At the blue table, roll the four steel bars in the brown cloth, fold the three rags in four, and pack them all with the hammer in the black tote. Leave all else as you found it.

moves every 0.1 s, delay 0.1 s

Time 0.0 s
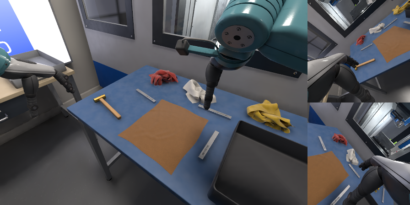C539 R541556331500600500539500592096t515488623i521606624m504606625e589525267 L431561330500600500460500408096t515512623i521394624m504394625e376558274 E523539

hold
E491500
E467499
E433497
E401496
E379495
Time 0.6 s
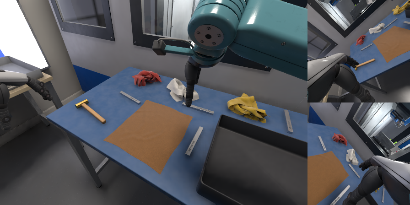C538 R516556337500600500517500599096t515488623i521606624m504606625e578525286 L409562311500600500483500402096t515512623i521394624m504394625e369559244 E510539

E373495
E382496
E406497
E441498
hold
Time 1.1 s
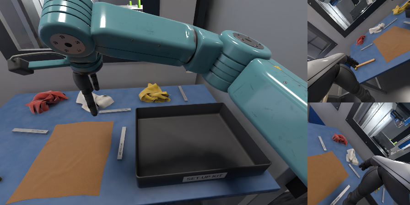C537 R454556327500600500460500592096t515488623i521606624m504606625e534525318 L379562247500600500539500408096t515512623i521394624m504394625e382559168 E476537

hold
hold
hold
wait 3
B507500500
B520500500
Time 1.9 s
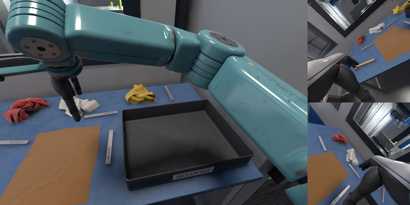C537 R450556325500600500457500590096t515488623i521606624m504606625e530525320 L378562242500600500543500410096t515512623i521394624m504394625e383559165 E474537

B535500500
B547500500
B555500500
B558500500
B557500499
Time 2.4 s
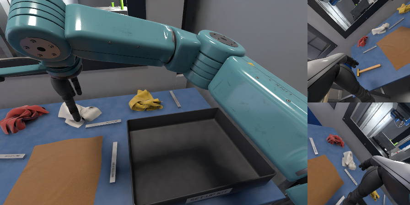C537 R450556325500600500457500590096t515488623i521606624m504606625e529525322 L378562242500600500543500410096t515512623i521394624m504394625e382559167 E474537

B551500499
B542500500
B530500500
B515500500
hold
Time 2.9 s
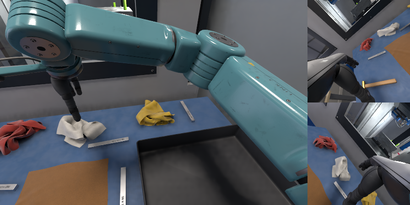C537 R450556325500600500457500590096t515488623i521606624m504606625e531525319 L378562242500600500543500410096t515512623i521394624m504394625e384559164 E474537

hold
hold
hold
hold
hold
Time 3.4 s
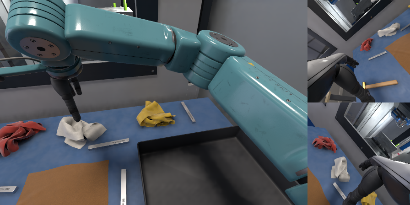C537 R450556325500600500457500590096t515488623i521606624m504606625e530525319 L378562242500600500543500410096t515512623i521394624m504394625e384559164 E474537

hold
hold
R506502502500498500500t500503501i500497501m500497500
R513504504500495500500t500508501i500492501m500491500
R520506507500493500500t500512501i500489501m500488500
R526508509500491500500t500512500i500488500m500488500
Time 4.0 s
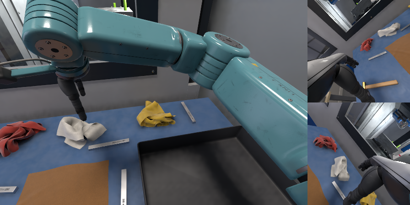C537 R455558327500600500452500587087t515496625i521597626m504598625e536527322 L378562242500600500543500410096t515512623i521394624m504394625e384559164 E474537

R534510511500488500500t500511500i500489500m500488500
R540512513500486500500t500512500i500489500m500488500
R542513514499485500500t500514500i500489500m500488500
R542513514499484500500t500512500i500489500m500488500e554513501
R542513514500484499500t500506500i500496500m500498500
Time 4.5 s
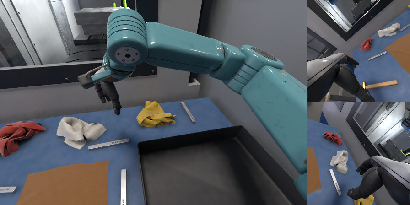C537 R475564333500600500431500572050t515515624i521580626m504580625e563535326 L378562242500600500543500410096t515512623i521394624m504394625e384559164 E474537

R542513514500485499500t500499500i500499500m500499500
R542513514499485500500t500502500i500498500m500498500
R542513514499485500500t500508499i500492499m500495499
R542513514500485500500t500501500i500498500m500498500
R542513513500485500500t500504500i500497500m500498500
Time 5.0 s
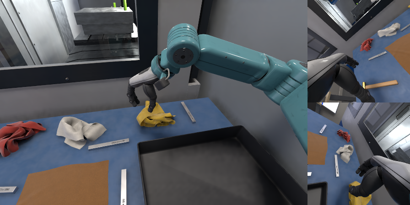C537 R498571340500600500414500550039t515520624i521573625m504575625e588542319 L378562242500600500543500410096t515512623i521394624m504394625e384559164 E474537

R543513514500485500500t500498500i500502500m500500501
R542514514500485499500t500499500
R501499499500499500500
hold
hold
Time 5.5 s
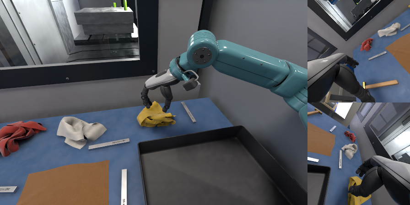C537 R505573342500600500409500541041t515519624i521575625m504575625e595544316 L378562242500600500543500410096t515512623i521394624m504394625e384559164 E474537

Rm500500499
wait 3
L501501501501499499500
L500503502501499497500
L500506503501498496500e501508503
L499508505502497495500e501512505
L499510508503496493500e501514506
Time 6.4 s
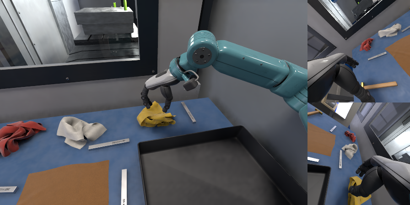C537 R505573342500600500409500541041t515519624i521575625m504575625e595544316 L378565244506600502546499411096t515512623i521394624m504394625e385562165 E474537

L500512510503496491500e501515508
L501514513503496490500e502518510
L502517516504496490500e503520512
L504519520504496489500e503521515
L507520525504496488500e503522519
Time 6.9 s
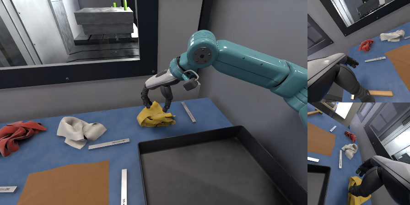C537 R505573342500600500409500541041t515519624i521575625m504575625e595544316 L379573252524597509552495414096t515512623i521394624m504394625e386571171 E474537

L511520530503497487500e502522524
L514520534503499487500e502522528
L519519538503500487500e503522532
L525517543502501488500e504520536
L530515547501502489500e504516540
